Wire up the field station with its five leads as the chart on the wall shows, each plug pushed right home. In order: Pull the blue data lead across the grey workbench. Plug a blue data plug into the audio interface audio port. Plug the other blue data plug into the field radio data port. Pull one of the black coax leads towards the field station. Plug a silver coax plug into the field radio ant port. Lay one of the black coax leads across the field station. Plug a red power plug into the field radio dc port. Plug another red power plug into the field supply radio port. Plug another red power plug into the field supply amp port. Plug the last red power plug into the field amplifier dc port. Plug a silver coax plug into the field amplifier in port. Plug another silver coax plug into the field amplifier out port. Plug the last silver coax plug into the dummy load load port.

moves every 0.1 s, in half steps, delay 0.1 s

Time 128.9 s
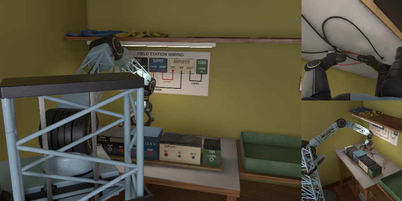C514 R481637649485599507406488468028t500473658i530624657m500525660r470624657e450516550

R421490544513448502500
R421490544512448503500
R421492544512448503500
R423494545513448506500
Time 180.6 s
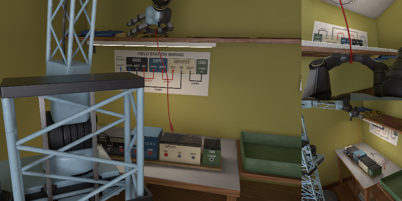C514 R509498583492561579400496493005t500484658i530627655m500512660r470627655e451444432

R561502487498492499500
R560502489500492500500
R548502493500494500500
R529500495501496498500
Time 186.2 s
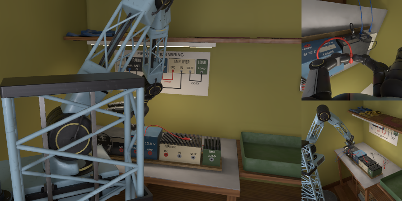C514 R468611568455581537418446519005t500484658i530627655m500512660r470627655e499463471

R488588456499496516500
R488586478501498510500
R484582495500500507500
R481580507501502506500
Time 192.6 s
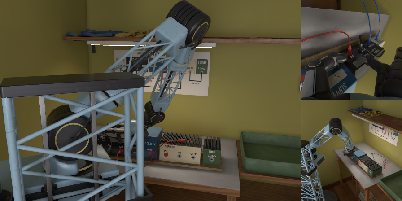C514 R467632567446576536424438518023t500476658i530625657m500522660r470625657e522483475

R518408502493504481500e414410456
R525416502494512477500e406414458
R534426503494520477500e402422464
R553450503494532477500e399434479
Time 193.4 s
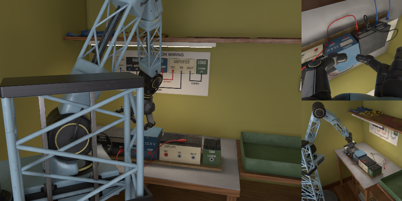C514 R488607567486591539423465554023t500476658i530625657m500522660r470625657e484455467

R559502498493536488500e449488524
R554502497493534488500e450492529
R554502497492532487500e453494531
R554500497490532489500e458496535
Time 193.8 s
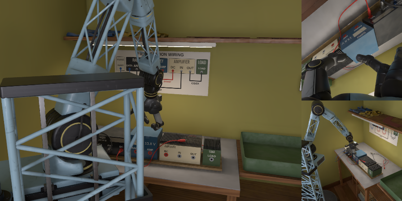C514 R500608566501593536436473572023t500476658i530625657m500522660r470625657e477454470

R554502497490534489500e463500535
R559504498489536488500e469506540
R566506498486538488500e480512545
R572516497486540488500e494518553
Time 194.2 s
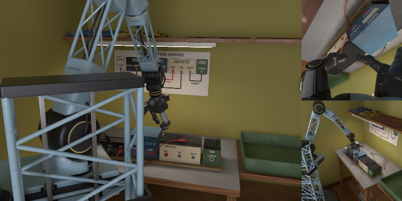C514 R514608565518595526458484589023t500476658i530625657m500522660r470625657e470455479

R579532497487540491500e503528569
R574546496488534492500e507536576
R560554499490526493500e512540573
R543550497492516495500
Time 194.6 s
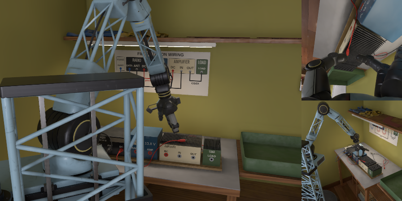C514 R529613564527595513481492598023t500476658i530625657m500522660r470625657e472459490

R527538499495508497500
R514524497
hold
R501502498
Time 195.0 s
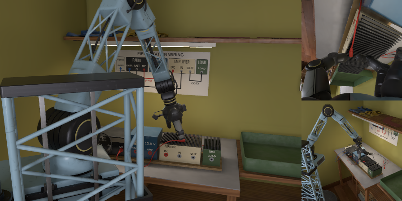C514 R536621564530595507489496599023t500476658i530625657m500522660r470625657e475465498

hold
hold
R497502501
R496506502
R496510502
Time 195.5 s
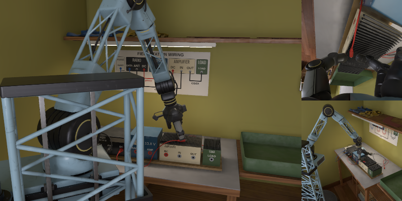C514 R535622564530595507489496599023t500476658i530625657m500522660r470625657e475465499

R497512501498498499500
R498510499
R500510500
R500510500
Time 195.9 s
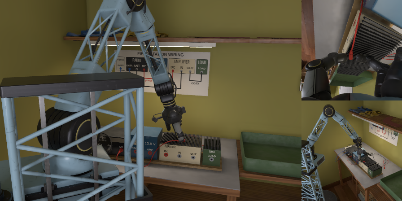C514 R535624564530595506488497599023t500476658i530625657m500522660r470625657e475466501

R500512500
R497512501
R500512500
R500510500
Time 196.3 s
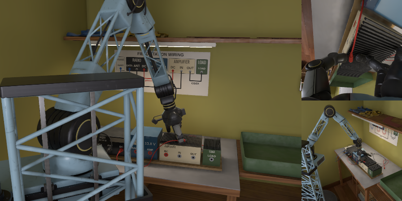C514 R535626564530595506488497599023t500476658i530625657m500522660r470625657e475468502

R500510500
R501498498m500501500
R499498497
hold
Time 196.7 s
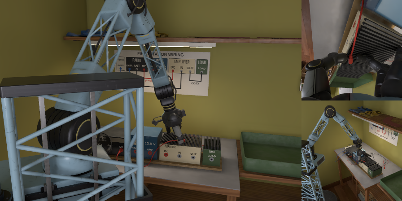C514 R535627564530595507488497599022t500476658i530625656m500521660r470625657e475468503

hold
hold
hold
R502498501t500502500m500498500
R506496502t500505500m500495500
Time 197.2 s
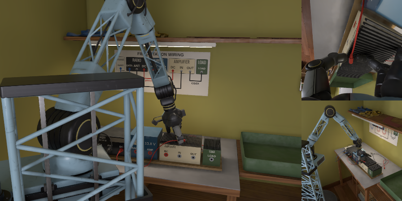C514 R535627564530595507488497599023t500476658i530625656m500522660r470625657e475468503

hold
Rt500504500m500495500
Rt500503500m500495500
Rt500503500m500495500
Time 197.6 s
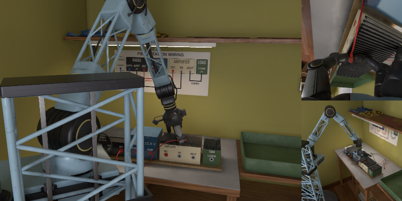C514 R536627564530595506488497599014t500480658i530625657m500517660r470625657e475468503

Rt500504500m500495501
Rt500504499m500495500
Rt500502498i500499501m500495497r500499501
Rt500509494i500494505m500484489r500496503
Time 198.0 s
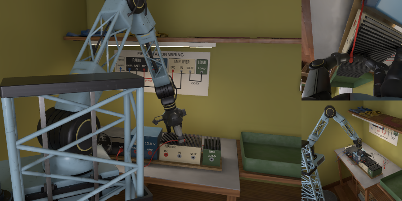C514 R536627564530595506488497599006t500483658i530625657m500513661r470625657e475468503

Rt500515490i500493506m500476482r500493506
Rt500514491i500493506m500477484r500492506
Rt500516490i500492506m500475483r500492506
R500502500500500500500t500517489i500492506m500474483r500492506
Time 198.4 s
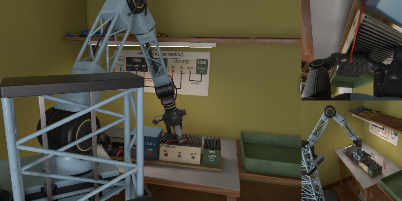C514 R536627564530595507488497599005t500483658i530621660m500512659r470617663e475468503

Rt500518489m500474482r500492505
R499502497t500518488i500492506m500473481r500492505
Rt500519487r500492505
Ri500507494m500472480r500509494
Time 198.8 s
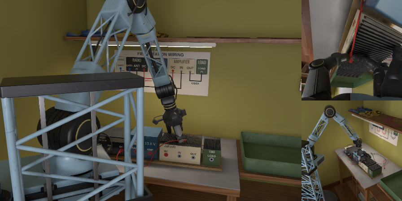C514 R536627564530595508488496599005t500483658i530618662m500511660r470609669e476468502

Ri500515486r500517487
Ri500515486r500517487
Ri500509491r500511491
Ri500499501
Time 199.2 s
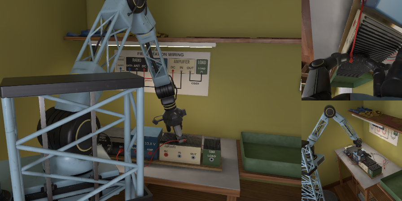C514 R536627564530595507488496599005t500483658i530631650m500512660r470622659e475468502

Ri500495505
Ri500495506r500501499
hold
hold
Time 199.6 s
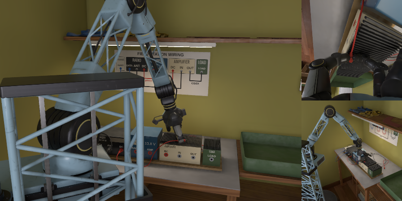C514 R536627564530595507488497599005t500483658i530628654m500512660r470626656e475468503

hold
R500486500
R498468499500498500500
R482444498506490502500
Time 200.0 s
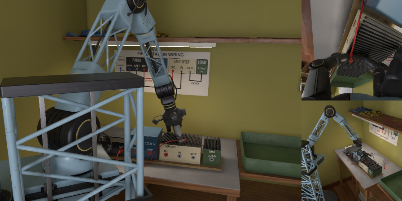C514 R536626564530595507488497599005t500483659i530626656m500511660r470626655e475467502

R463432498511478505500
R448448495512468508500e498460422
R441476495514462512500e508472436
R442494498514464512500e521482447
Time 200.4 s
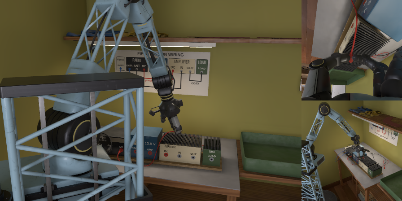C514 R527613564524595519470489595005t500483659i530626656m500511660r470626655e474458485

R452498497511468512500e531490453
R456500498510472511500e539498459
R458504499510474511500e543502459
R459504497510474511500e548504460
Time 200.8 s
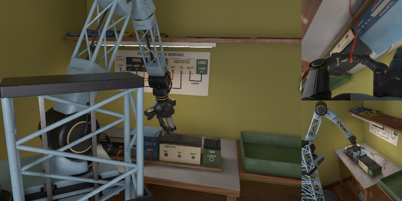C514 R517613563513595530452480586005t500483659i530626656m500511660r470626655e478456478

R459502497507474512500e554508461
R461502498507474512500e557510461
R461502498508472513500e557514463
R454502497507470514500e562518464
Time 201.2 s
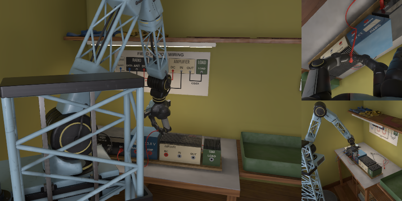C514 R508613563500593536439472574005t500483659i530626656m500511660r470626655e486457471

R443502496508464517500e571526465
R436504496508458520500e575532470
R430504497508452524500e584544474
R424510496507448526500e595558483
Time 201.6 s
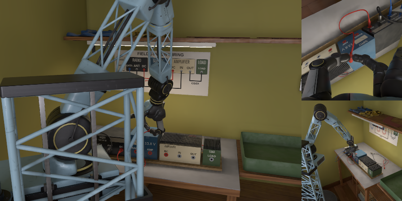C514 R496614562481590538425461554005t500483659i530626656m500511660r470626655e499461464

R428532496507452526500e597570509
R437560497508460524500e590578537
R457592500510476521500e585588553
R480608501511492517500e580594553
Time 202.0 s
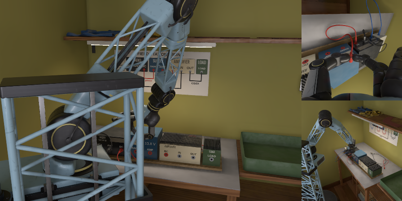C514 R480621561453583531420446524005t500483659i530626656m500511660r470626655e517474466

R494602498508500513500e574592537
R499584497507504507500e567586515
R499556497505504503500e550564500
R499532497
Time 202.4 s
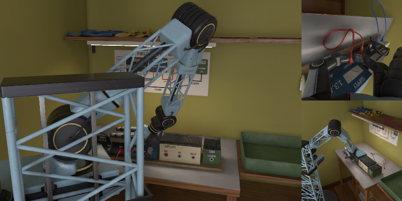C514 R477642562445575535425437518005t500483659i530626656m500511660r470626655e533494474

R500514500
hold
hold
hold
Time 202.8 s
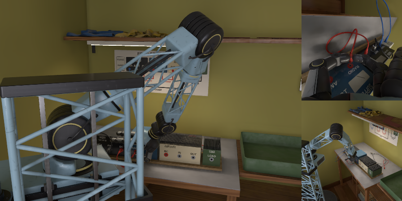C514 R477646562445575536425436518005t500483659i530626656m500511660r470626655e537499474

R502500501502502501500
R505496503
R507494504503504499500
R506494506504504498500
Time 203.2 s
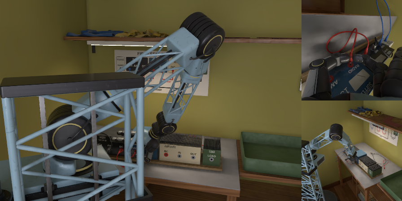C514 R477646562445574537426436518005t500483659i530626656m500511660r470626655e538500473

R504498505
R501500506
R498502506
R498502506
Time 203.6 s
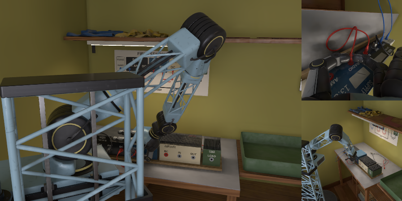C514 R478645563446574539425436518005t500483659i530626656m500511660r470626655e538500472

R498502506
R498502506
R500500500
hold
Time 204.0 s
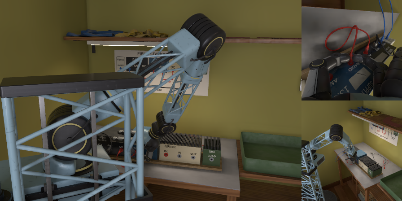C514 R478646564446574539425436518005t500483659i530626656m500511660r470626655e538501473

hold
hold
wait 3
R501500506502500501500
R502498511503502499500
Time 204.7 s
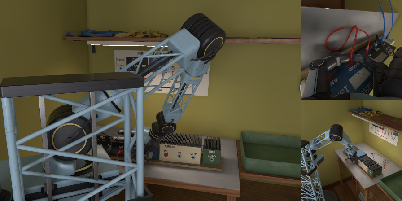C514 R478646564446574539425436518005t500483659i530626656m500511660r470626655e538501473

R503498517503504499500
R504500519
R503500517
R505500515
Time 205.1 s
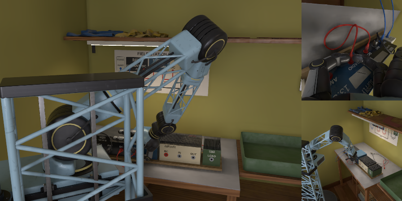C514 R478646566446574541426435519005t500483659i530626656m500511660r470626655e540502472

hold
hold
R502500511
hold
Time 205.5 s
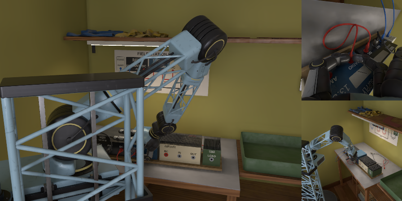C514 R478646567446574541426435518005t500483659i530626656m500511660r470626655e539503473

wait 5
R499498502t500514491m500479487
Rt500504498m500493497
R501498503t500499500i500501500m500501500
R501498503i500501500
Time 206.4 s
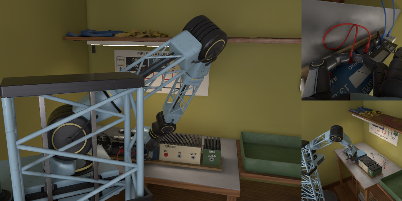C514 R478646567446574541426436519005t500483659i530626656m500511660r470626655e540502472

Rt500499500i500501500m500502500
Rt500498500m500502500
Rt500496500m500504500
Rt500492499i500502498m500508500r500499501
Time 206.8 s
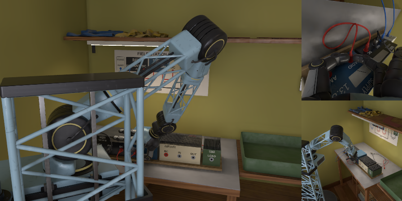C514 R478645567446574541426436518007t500482659i530623658m500513660r470626655e539502472

Rt500491499m500510500
Rt500494500m500509500
Rt500498500m500505500r500499501
Ri500504496
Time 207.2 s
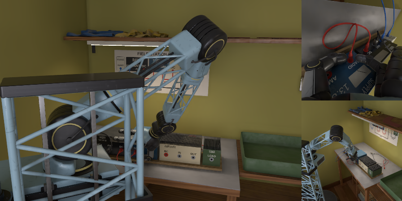C514 R478645567446574541426436518025t500474658i530622660m500522660r470626656e539502472

R501498498t500501500
R508486491t500497500m500503500
R517470485t500494500m500507500
R531444478501500496500t500490500i500503497m500510499
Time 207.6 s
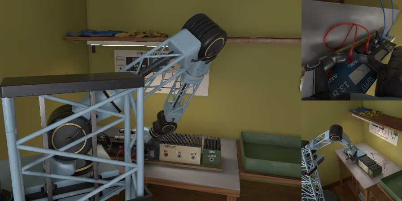C514 R480642565447574542426436518031t500472658i530622660m500526660r470625657e538499470

R539422473498500492500t500489504m500511504
R531408482497502486500t500488509m500511509e423398464
R517406497494502480500t500491510m500509510e413400469
R518414509493510478500i500503497e405408481
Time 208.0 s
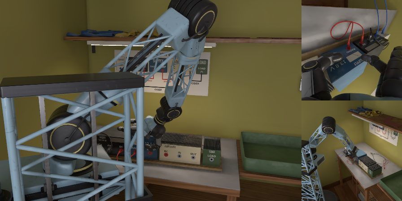C514 R487626561453578541421442520055t500460663i530621660m500539667r470625657e528484463

R527432520493526478500e405420493
R536454529492542480500e409434507
R545476534493552486500i500503497
R547492533495554490500
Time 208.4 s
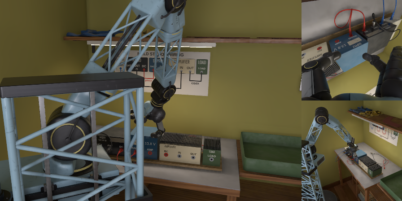C514 R494613566476587544421456542063t500456670i530620661m500542671r470625657e508466461

R540500526495546492500t500500499e440478540
R530500520497534493500i500503497e454484534
R526500515496530495500e453486536
R525500516496530495500i500503497e447486542
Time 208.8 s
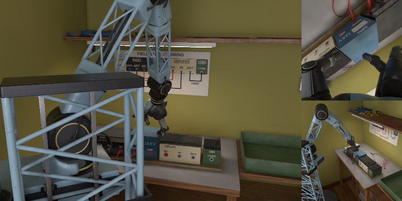C514 R504613572496589546438462568063t500456669i530618663m500542671r470625657e493460471

R521502516496526495500i500507494e447490542
R520502513496524495500e448492540
R520500513496522495500i500508493
R518500512498522496500i500503497
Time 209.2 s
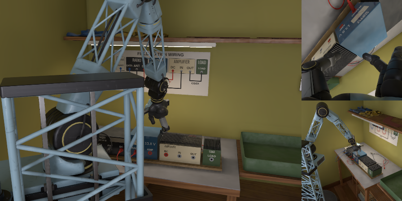C514 R509613575506590543451465580062t500456669i530624658m500542671r470625657e483458479

R518502512497522498500
R521502511495522497500
R520500513495524497500e448502543
R518500512495524497500e452504540
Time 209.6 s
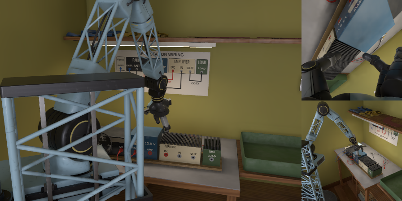C514 R513613578515591539465468588062t500456669i530624657m500542671r470625657e473458487

R521502511495524497500e451506542
R520502513495524497500e451508542
R519502515495524497500e454510541
R527500518495528497500e452516548
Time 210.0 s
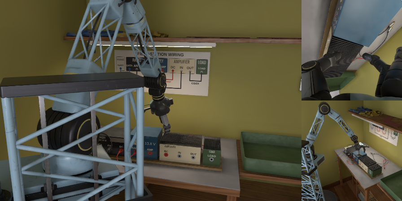C514 R518613580522592533481471594062t500456669i530625657m500542671r470625657e465460495

R531502518492534497500e453520553
R533502522492538497500e459526555
R542500527492546497500e457534565
R549502532488556500500
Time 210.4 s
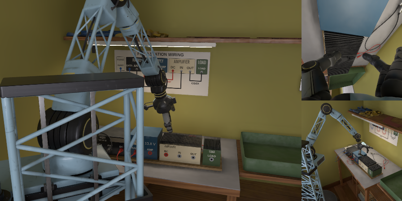C514 R525613584530593523505475597062t500456669i530625657m500542671r470625657e459463503

R552502537487562501500
R555502536487562501500
R556502534489560502500
R555504533491560503500
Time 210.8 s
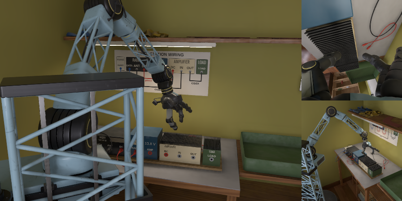C514 R539613592533594497553484583062t500456669i530625657m500542671r470625657e453479525

R556504534490562505500
R556502534491562506500
R556508534493560507500
R557516533495558508500
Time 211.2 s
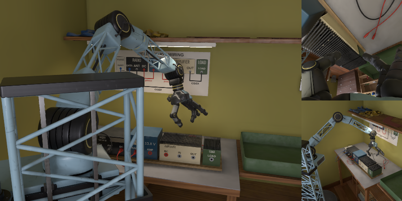C514 R551613599522595477586492550062t500456669i530625657m500542671r470625657e463499539

R554540531496554509500
R550568526497546508500e597608527
R543592521498536506500e594606516
R537606520500528507500
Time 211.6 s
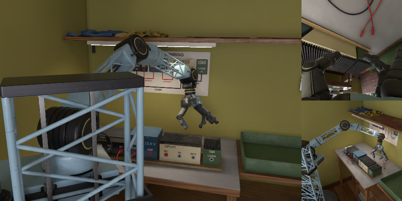C514 R561627605507595469599498517062t500456669i530625657m500542671r470625657e482523546

R528604516501522506500
R521590511502516504500
R516564508503510502500
R511540505502506501500
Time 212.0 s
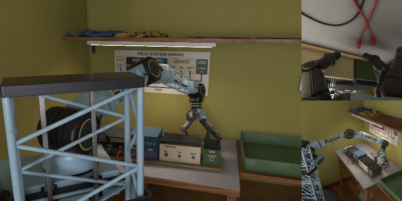C514 R565646608500595468600501504062t500456669i530625657m500542671r470625657e493543547

R506520502
hold
R500500500
hold
